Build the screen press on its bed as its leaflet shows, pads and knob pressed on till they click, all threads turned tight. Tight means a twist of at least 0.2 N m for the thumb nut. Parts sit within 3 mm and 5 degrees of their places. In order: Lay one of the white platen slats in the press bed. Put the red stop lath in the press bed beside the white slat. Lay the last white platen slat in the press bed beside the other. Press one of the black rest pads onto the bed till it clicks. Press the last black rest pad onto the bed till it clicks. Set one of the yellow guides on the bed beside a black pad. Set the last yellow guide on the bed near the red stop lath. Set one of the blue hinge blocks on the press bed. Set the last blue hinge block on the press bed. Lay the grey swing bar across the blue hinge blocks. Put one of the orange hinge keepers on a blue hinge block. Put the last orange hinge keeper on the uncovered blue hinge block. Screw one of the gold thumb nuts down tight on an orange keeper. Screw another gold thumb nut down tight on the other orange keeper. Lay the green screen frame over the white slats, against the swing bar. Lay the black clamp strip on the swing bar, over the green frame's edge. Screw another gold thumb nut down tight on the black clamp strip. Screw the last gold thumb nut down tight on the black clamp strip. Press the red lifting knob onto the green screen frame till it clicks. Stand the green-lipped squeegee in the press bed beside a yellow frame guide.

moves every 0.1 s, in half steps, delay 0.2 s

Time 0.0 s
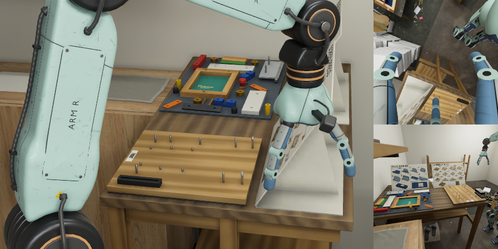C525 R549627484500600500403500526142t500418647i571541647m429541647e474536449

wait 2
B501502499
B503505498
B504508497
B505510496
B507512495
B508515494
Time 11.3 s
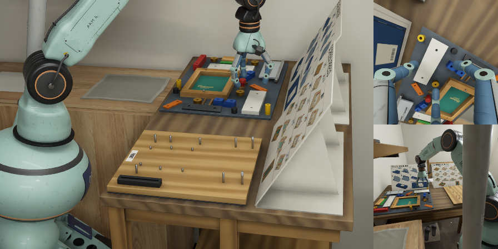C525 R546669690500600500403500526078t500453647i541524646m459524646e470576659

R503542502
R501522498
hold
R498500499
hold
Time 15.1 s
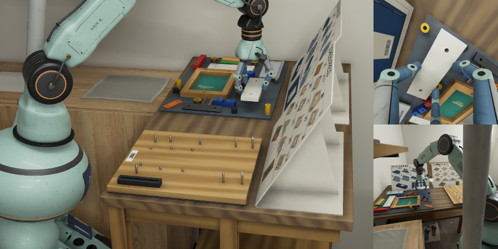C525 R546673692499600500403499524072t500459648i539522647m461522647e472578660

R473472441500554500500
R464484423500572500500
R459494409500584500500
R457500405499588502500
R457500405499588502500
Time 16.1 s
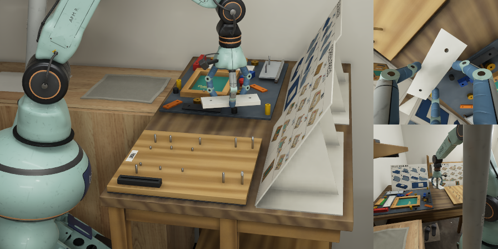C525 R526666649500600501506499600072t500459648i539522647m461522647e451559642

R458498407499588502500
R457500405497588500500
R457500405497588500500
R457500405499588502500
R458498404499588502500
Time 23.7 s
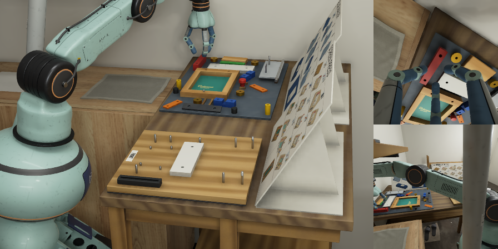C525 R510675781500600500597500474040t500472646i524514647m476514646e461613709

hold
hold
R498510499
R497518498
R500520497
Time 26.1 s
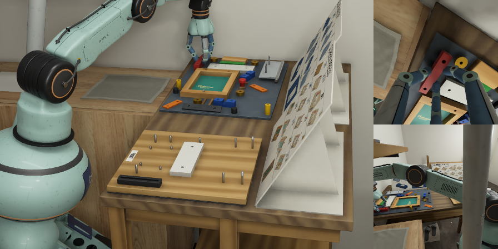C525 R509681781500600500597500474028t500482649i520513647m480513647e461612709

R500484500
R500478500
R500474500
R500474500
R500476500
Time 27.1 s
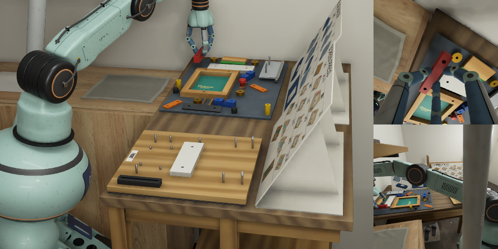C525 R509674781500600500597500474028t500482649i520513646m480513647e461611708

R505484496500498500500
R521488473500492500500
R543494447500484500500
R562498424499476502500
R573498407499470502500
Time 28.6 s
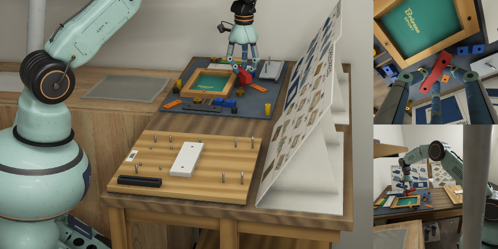C525 R543670714497600500592502539028t500482649i520513646m480513647e472583670

R494496373499468502500
R486498375499468502500
R477498378500468500500
R468496379500468500500
R459496382498468499500
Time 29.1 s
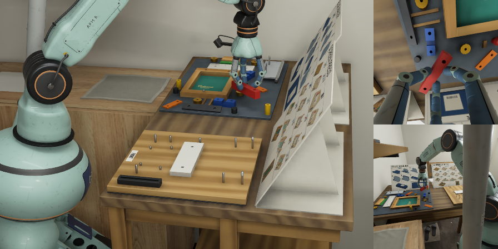C525 R541669683497600501579502562028t500482649i520513646m480513647e468574657

R450498384498468499500
R442498388500468500500
R433496394499468502500
R424496399497466500500
R417498406498466499500
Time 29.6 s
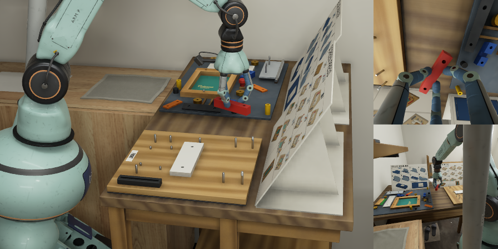C525 R526669648498600501554500584028t500482649i520513646m480513647e452560642

R409498413498468499500
R406498421497468500500
R416498435497472500500
R433502450497478500500
R462512471497488500500
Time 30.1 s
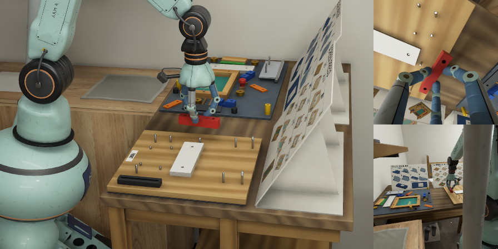C525 R502668625500600500527500596028t500482649i520513646m480513647e434552639

R486518488497494500500
R497514498
R500506500499500502500
hold
hold
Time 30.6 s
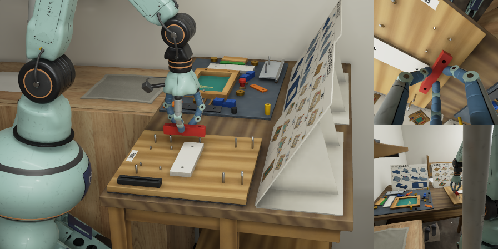C525 R496671621500600499521501598028t500482649i520513646m480513647e432552639

R502506501
R502514501
R502518501
R502520501
R500522500
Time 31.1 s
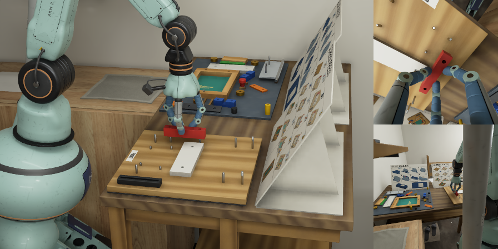C525 R497674621500600498521502598028t500482649i520513646m480513647e434552638

R500522500
R500514500
hold
hold
Rt500511495i498495498m503495498
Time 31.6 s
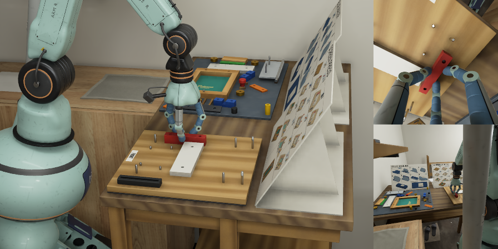C525 R496678621500600498521502598028t500482649i520513646m480513647e437553638

Rt500504499i499498500m501498500
Rt500499500i501500500m499500500
R500500500t500497500i503501500m497501500
Rt500495500i505502500m495502500
Rt500488498i509504500m491503500
Rt500491498i507502500m493502500
Rt500496498i502499500m499500500
Rt500501499i496497500m503497500
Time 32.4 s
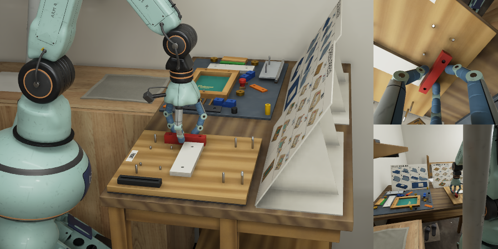C525 R496678621500600498521502598046t500471648i527517647m473516647e437553637

hold
Ri497498500
hold
Rm501500500
R500498500t500494500i505503500m495503500
R500482500t500482500i516509500m485509500
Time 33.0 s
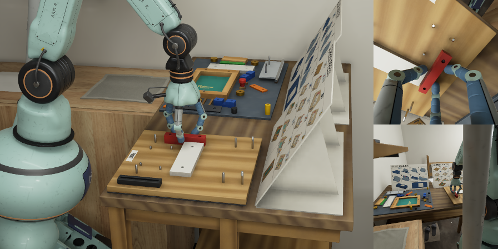C525 R497678621500600498521502598040t500472647i524514647m475514647e437553637

R503464502500502500500t500482500i516509500m484509500
R516448512500512500500
R536440526500526500500
R562456544500544500500
R585478563502560501500
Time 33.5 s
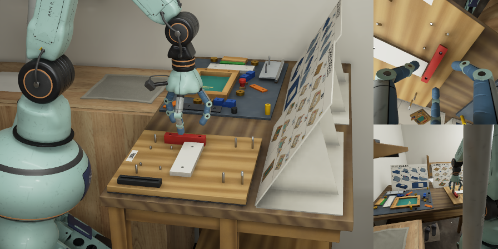C525 R499669623500600498527502596076t500454647i539523647m460523647e433552639

R593492576502568501500
R590494581500568500500
R582494588501568498500
R578496594501570498500
R570498601501570498500
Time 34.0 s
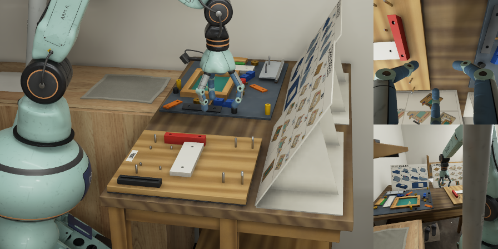C525 R524663644498600499579502561078t500453647i540523647m459523647e449558642

R562500603501568498500
R553500609501568498500
R546502614501568498500
R538502615501566498500
R530502617500566497500
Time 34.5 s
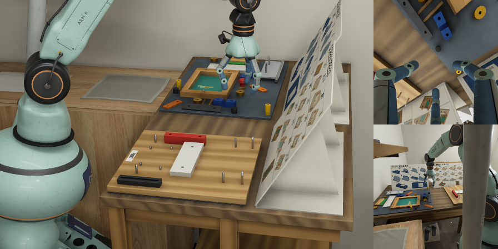C525 R539663670497600499600503506078t500453647i540523647m459523647e461566649

R521504618500566497500
R513504620501566498500
R504504618501566498500
R497504621498566499500
R487506621500566497500
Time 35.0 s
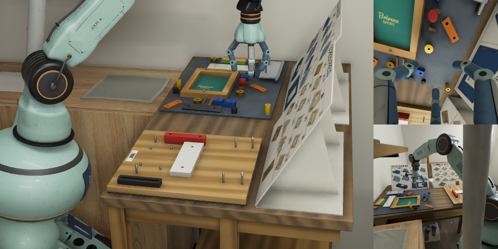C525 R545663703498600499585502447078t500453647i540523647m459523647e471578663

R480506618501566498500
R472504615501564498500
R465506615501564498500
R457506612501564498500
R451506607501564498500
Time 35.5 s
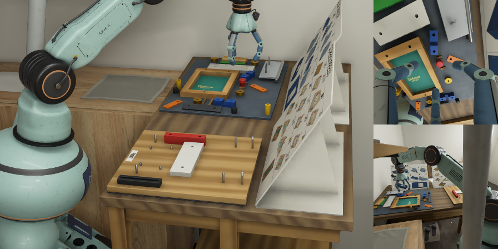C525 R539665739498600499532500405078t500453647i540523647m459523647e473594684

R447508602501562498500
R451516593501556498500
R465534566501540498500
R482552536501522498500
R492550514
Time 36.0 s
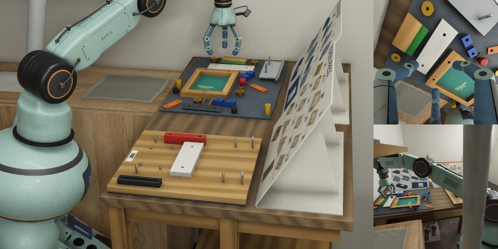C525 R526669764500600500480500402078t500453647i540523647m459523647e469607700

R499538502500502500500
R501520498
hold
R500500500
hold
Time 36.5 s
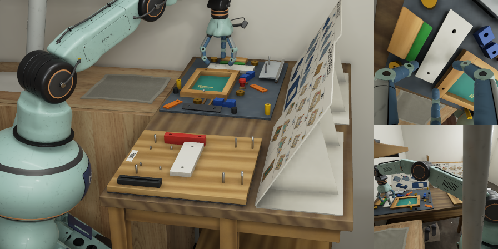C525 R526678766500600500476500403078t500453647i540523647m459523647e469609701

R500502500
R500510500
R500520500502500501500
R500528500
R500530500
R500518500
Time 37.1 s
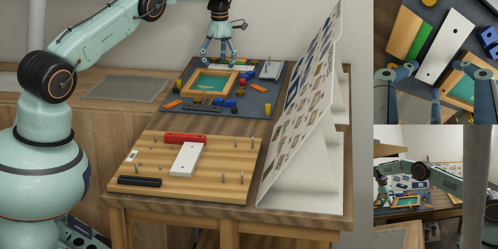C525 R525681766499600500476500403078t500453647i540523647m459523647e469609701

R500506500m500501500
hold
Ri501501500
Rt500510500i498499500m503500500
Ri496499500m504500500
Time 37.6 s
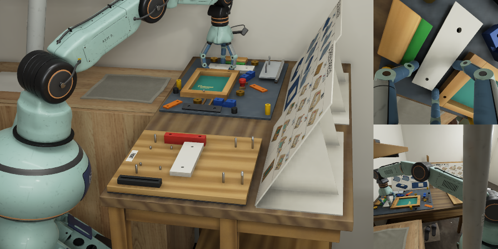C525 R525684766499600500476500403077t500453647i541523647m459523647e469610701

Ri495499500m506499500
Ri494498499m506499499
Ri495497500m506497499
Ri496496500m504496499
Ri499495499m502495499
hold
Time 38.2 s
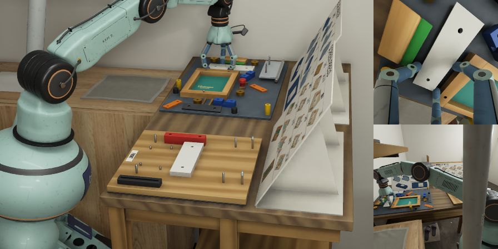C525 R525684766499600500476500403070t500459647i537524647m463524646e469610701

hold
hold
R500492500
R500482500
R500474500
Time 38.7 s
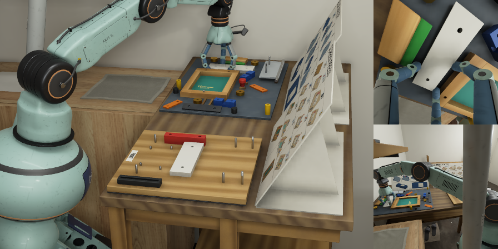C525 R525684766499600501476500403070t500458647i537522646m463523646e469610701

R500472500
R500472500
R500476500
R500484500
hold
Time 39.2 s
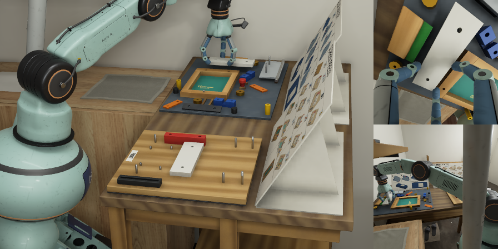C525 R525677766499600500476500403070t500458647i538522646m463522646e469608700

hold
hold
R500480500
R503462495500498500500
R518452471500492500500
R535456441499486502500
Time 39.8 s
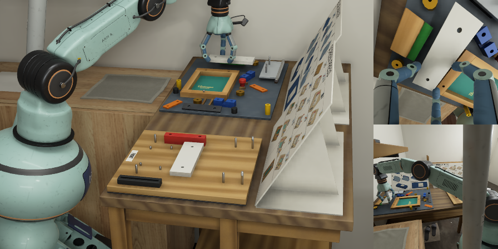C525 R526673766499600500477500403070t500458647i538522646m463522646e469608700

R549472414499480502500
R559490397499476502500
R562498389500474503500
R560500385499474504500
R552500382499474502500
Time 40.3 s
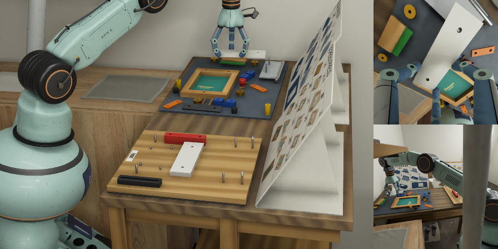C525 R536666749498600500491500400070t500458647i538522646m463522646e472599690

R545500382499474502500
R537498379500474503500
R530498379500474503500
R523498374500472500500
R515498376500472500500
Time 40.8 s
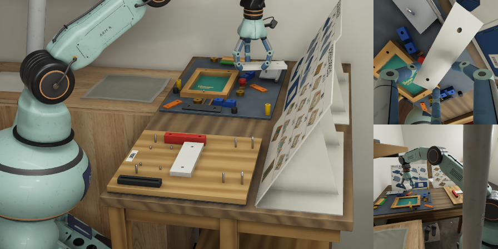C525 R549666716495600500516500401070t500458647i538522646m463522646e477591673

R507498373502474501500
R499500374502474501500
R493500372502472501500
R486498375500472503500
R478498376502474501500
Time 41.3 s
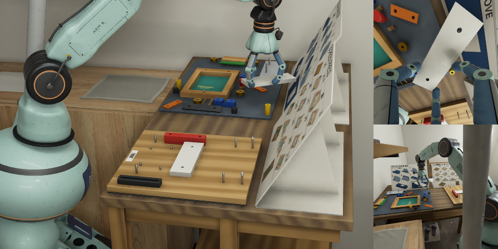C525 R552666681495600500541502409070t500458647i538522646m463522646e475580656

R468498376502474501500
R459498378500472500500
R455496384500472500500
R448496387503472500500
R440496388503472500500
